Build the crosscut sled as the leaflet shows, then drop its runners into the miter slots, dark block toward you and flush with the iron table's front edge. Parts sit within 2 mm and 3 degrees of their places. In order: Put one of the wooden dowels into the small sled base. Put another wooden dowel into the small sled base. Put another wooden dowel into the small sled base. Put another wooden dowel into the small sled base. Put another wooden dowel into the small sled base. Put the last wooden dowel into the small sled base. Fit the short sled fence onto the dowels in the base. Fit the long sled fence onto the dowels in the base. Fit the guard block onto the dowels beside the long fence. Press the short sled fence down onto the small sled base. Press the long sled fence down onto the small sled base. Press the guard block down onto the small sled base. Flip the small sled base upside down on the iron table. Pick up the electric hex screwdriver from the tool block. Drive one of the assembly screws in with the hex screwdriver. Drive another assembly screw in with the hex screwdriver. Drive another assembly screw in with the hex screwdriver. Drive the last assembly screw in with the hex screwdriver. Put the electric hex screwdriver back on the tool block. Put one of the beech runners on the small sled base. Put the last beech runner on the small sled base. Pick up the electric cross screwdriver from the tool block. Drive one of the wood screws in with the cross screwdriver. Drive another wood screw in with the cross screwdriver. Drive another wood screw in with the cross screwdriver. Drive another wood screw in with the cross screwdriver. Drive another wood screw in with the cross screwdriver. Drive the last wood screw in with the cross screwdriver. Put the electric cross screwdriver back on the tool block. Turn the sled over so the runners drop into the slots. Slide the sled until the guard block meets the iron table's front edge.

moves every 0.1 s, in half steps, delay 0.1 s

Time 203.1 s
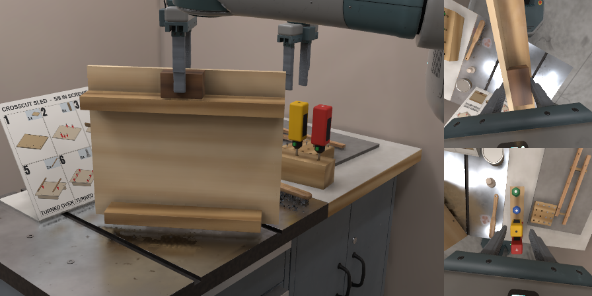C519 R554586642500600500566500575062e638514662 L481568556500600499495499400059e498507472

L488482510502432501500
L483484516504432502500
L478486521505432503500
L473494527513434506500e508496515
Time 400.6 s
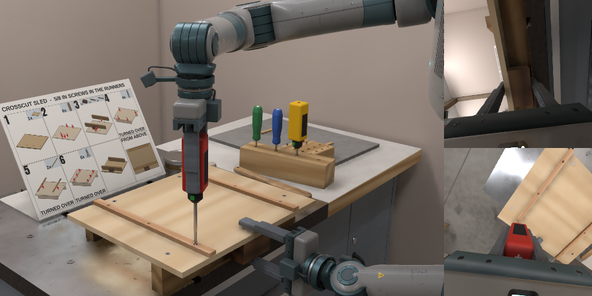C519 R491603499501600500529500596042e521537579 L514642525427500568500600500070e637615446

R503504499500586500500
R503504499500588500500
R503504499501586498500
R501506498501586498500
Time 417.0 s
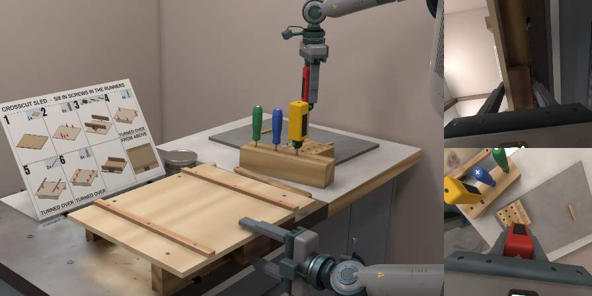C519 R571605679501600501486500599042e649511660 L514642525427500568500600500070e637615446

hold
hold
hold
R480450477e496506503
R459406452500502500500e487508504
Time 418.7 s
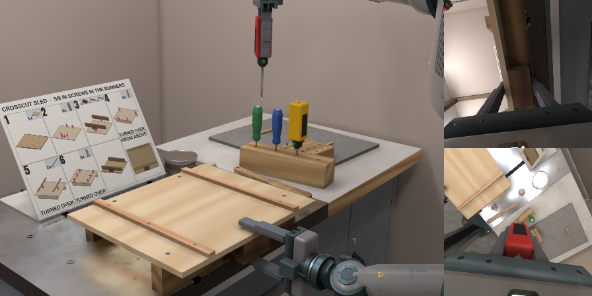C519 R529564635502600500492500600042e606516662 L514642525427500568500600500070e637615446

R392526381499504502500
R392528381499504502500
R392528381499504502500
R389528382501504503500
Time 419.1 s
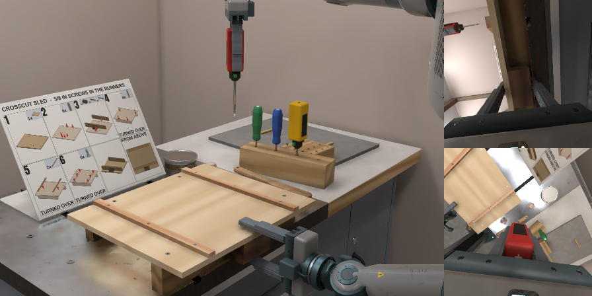C519 R510570615502600500494500600042e581518654 L514642525427500568500600500070e637615446

R390528380
R390528380501504503500
R392528381
R391528383501504503500
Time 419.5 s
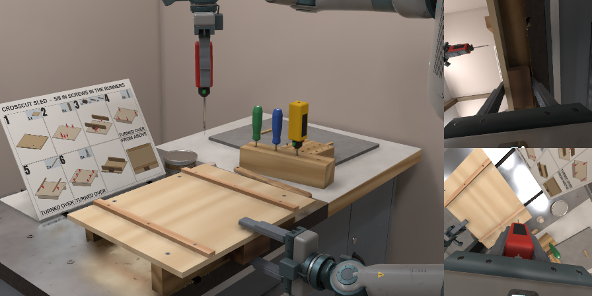C519 R490576595502600500497500600042e558522641 L514642525427500568500600500070e637615446

R391528383
R391528383501504503500
R389528382
R389528382501504503500
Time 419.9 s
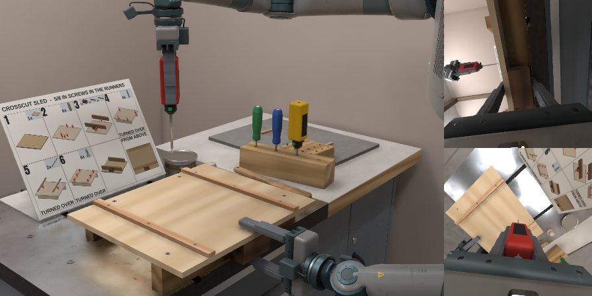C519 R471581575503600500499500600042e539524622 L514642525427500568500600500070e637615446

R391528383501504503500
R394528386
R406532401500502504500
R426538420500502504500
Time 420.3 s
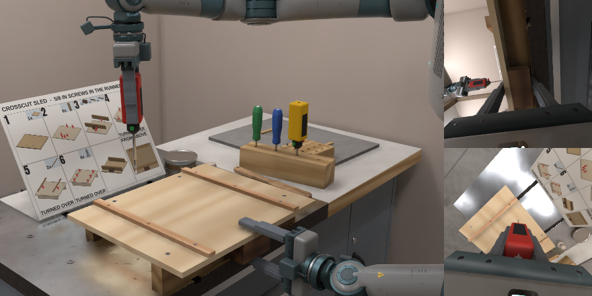C519 R452587554503600500501500600042e524525596 L514642525427500568500600500070e637615446

R455544452
R480544481
R496530500
hold
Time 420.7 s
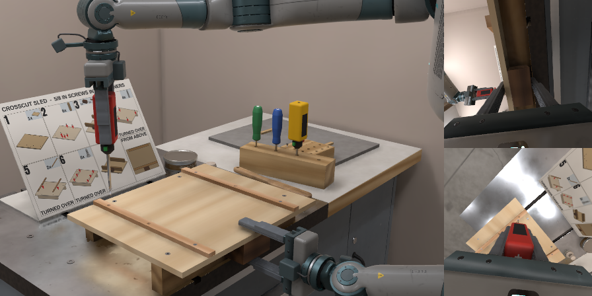C519 R442595543502600500502500600042e519527578 L514642524427500568500600500070e637615446

hold
hold
hold
hold
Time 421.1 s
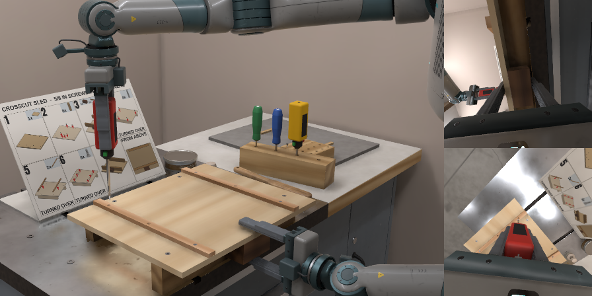C519 R442597544501600500502500600042e519528578 L514642525427500568500600500070e637615446

hold
R506496501
R505496503
hold
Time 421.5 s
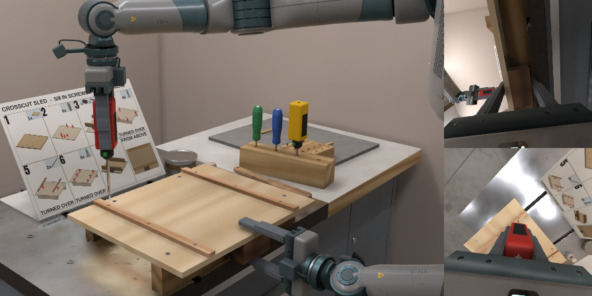C519 R442597544501600500502500600042e519528578 L514642525427500568500600500070e637615446

hold
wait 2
R500500500
R497506501
R497510501
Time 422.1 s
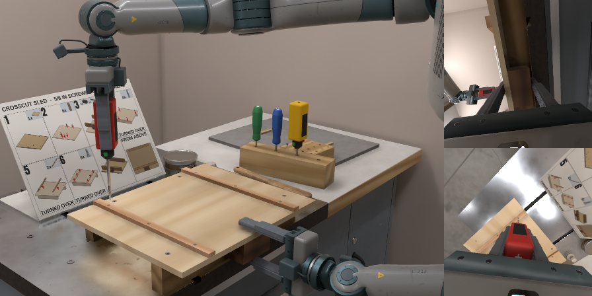C519 R442597544501600500502500600042e519528579 L514642525427500568500600500070e637615446

R500512500
R502512501
R503512499
R503512499
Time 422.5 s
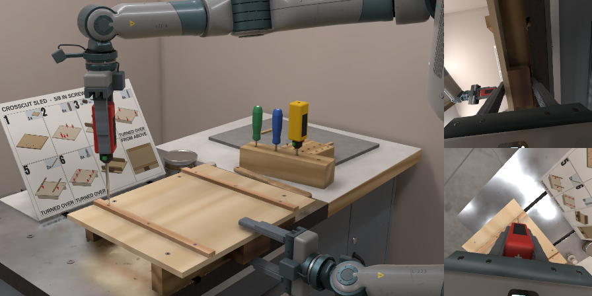C519 R441600544501600500502500600042e519530577 L514642525427500568500600500070e637615446

R503512499500506500500
R503508499500530500500
R504502497500558500500
R504498497500578500500
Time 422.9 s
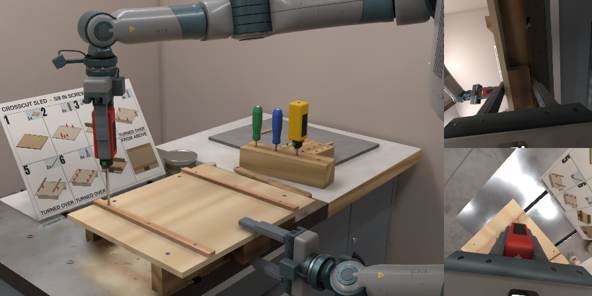C519 R441603544502600500507500600042e519531576 L514642525427500568500600500070e637615446

R504498497500584500500
R504498497500586500500
R502498496500586500500
R502498496502586501500
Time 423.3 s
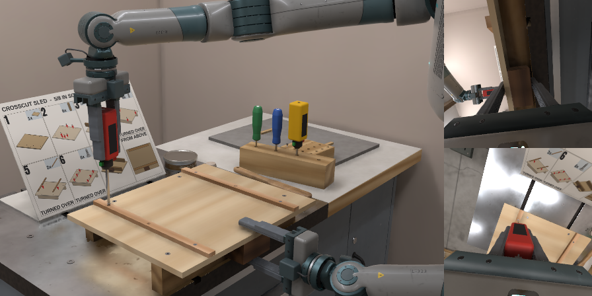C519 R441603544501600499553500585042e519532576 L514642525427500568500600500070e637615446

R501500498500586500500
R501500498500586500500
R503500499500582500500
R503500499500558500500
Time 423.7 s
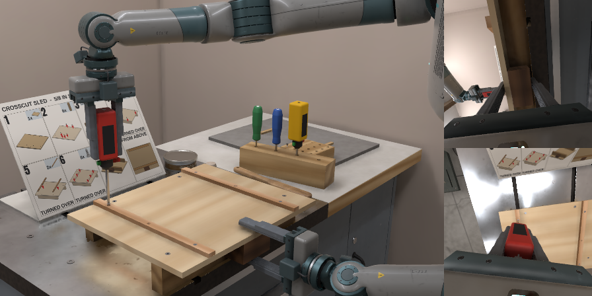C519 R440603544501600498588500548042e519532576 L514642525427500568500600500070e637615446

hold
hold
hold
hold
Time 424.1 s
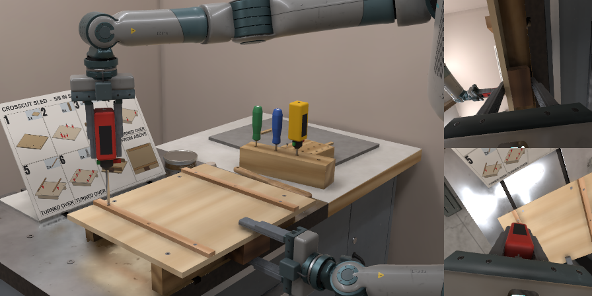C519 R440603544500600498597500524042e519533577 L514642525427500568500600500070e637615446

R503506499
R503512499
R503518499
R503522499
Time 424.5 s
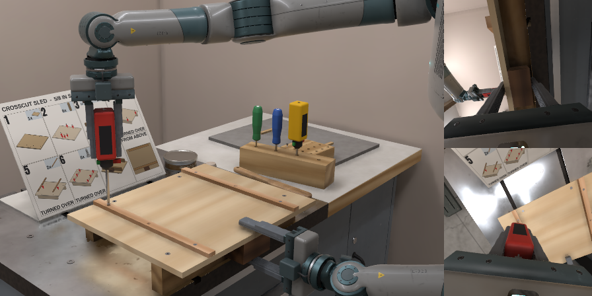C519 R440603543500600498597500524042e519533576 L514642525427500568500600500070e637615446

R503524499
R502524501501500498500
hold
hold
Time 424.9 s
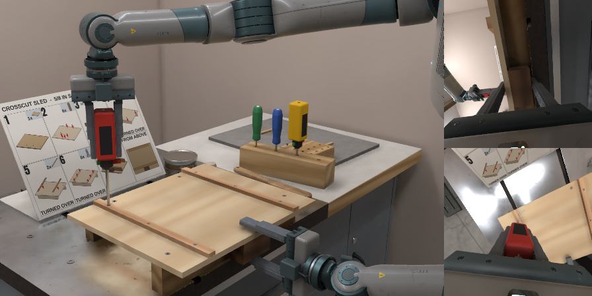C519 R440603543500600499597500524042e519533575 L514642525427500568500600500070e637615446

hold
hold
hold
R504520500
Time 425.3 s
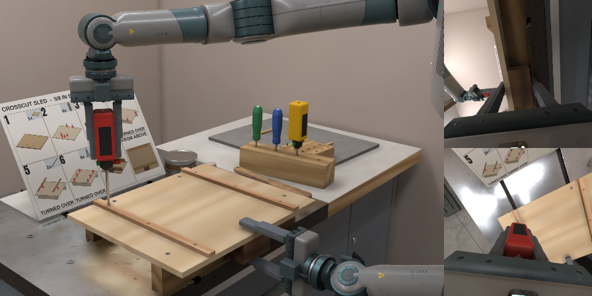C519 R440604543501600499597500524042e519533574 L514642524427500568500600500070e637615446

hold
hold
hold
hold
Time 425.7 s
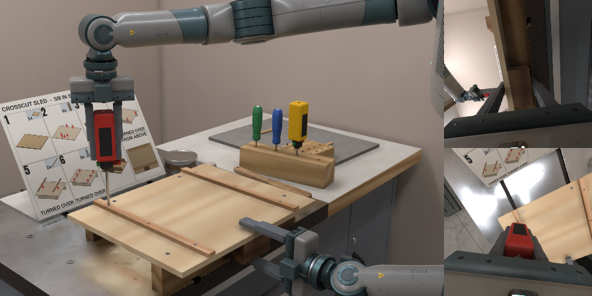C519 R440604543500600499597500524042e519533575 L514642525427500568500600500070e637615446

hold
hold
R504508502
R504502502
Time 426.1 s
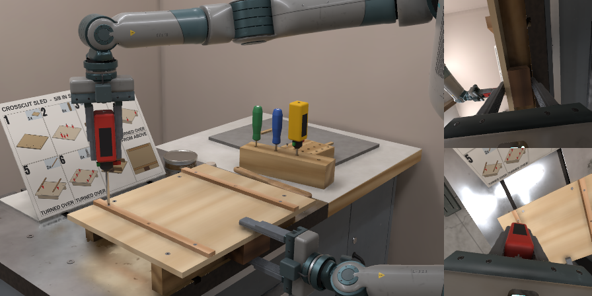C519 R440604543500600499597500525042e519533575 L514642525427500568500600500070e637615446

R504494502
R504488500
R504482500
R504474500
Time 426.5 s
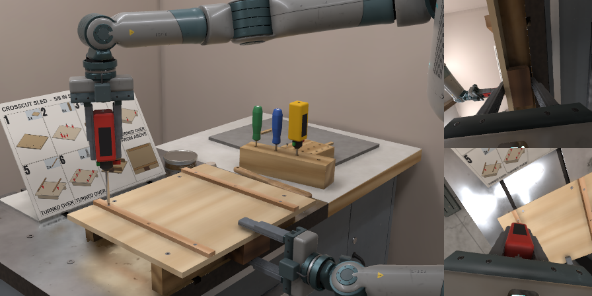C519 R440604543501600498597500524042e519533576 L514642525427500568500600500070e637615446

R504466500
R507460504500498500500
R526452524500486500500
R550442552500470500500
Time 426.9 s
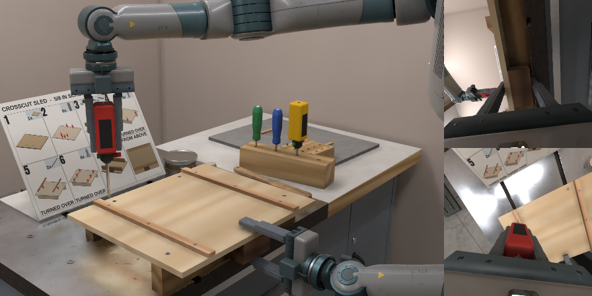C519 R441599544501600499597500525042e519531577 L514642525427500568500600500070e637615446

R578446584500454500500
R598454608498442499500
R610464620498436499500
R611468621499432497500
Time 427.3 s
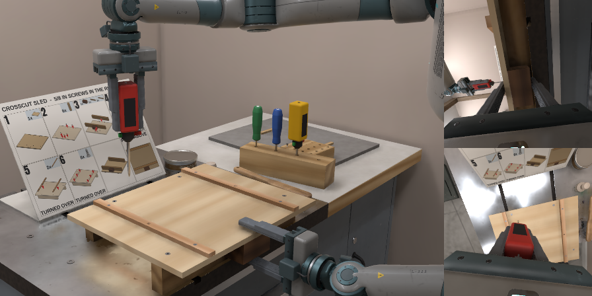C519 R453591558500600499587501550042e525529598 L514642525427500568500600500070e637615446

R611468618499432497500
R610468616499432497500
R609468617499432497500
R611468618501432498500
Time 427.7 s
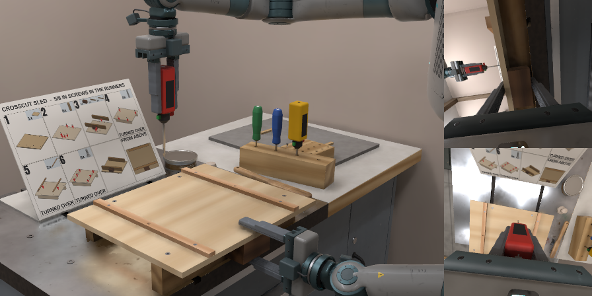C519 R472586579500600499560501580042e540528623 L514642525427500568500600500070e637615446

R611468618501432498500
R611466618501432498500
R609466617501432498500
R609466617501432498500
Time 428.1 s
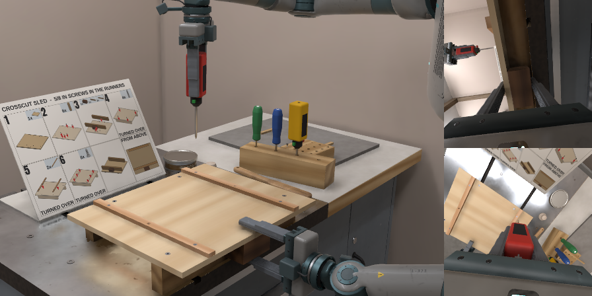C519 R490581600501600500523500597042e559525642 L514642525427500568500600500070e637615446

R609466617501432498500
R609466617501432498500
R609468617501432498500
R609468617501432498500
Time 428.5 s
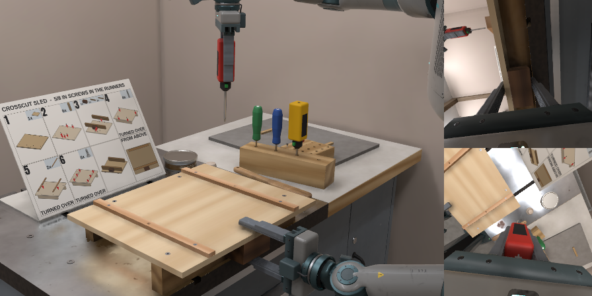C519 R508576621501600501483500599042e581521654 L514642525427500568500600500070e637615446

R608468615501432498500
R607468612501434498500
R598472603501440498500
R589482594500446500500
